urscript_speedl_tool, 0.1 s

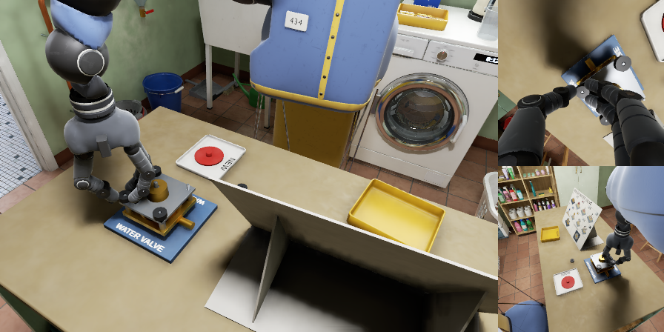R -225 457 441, 0 100 0, 94 0 35, 13, tips 0 -19 176, 15 15 177, -15 18 178. Camera 552, 2 66 75, 100 -3 0

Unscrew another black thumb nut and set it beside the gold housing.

speedl(in_tool([0.003, 0.002, 0.001, 0.00, 0.01, -1.81]), a=5)
rq_move(255)
set_thumb([0.000, 0.000, 0.000])
set_index([0.000, 0.000, 0.000])
set_middle([0.000, 0.000, 0.000])
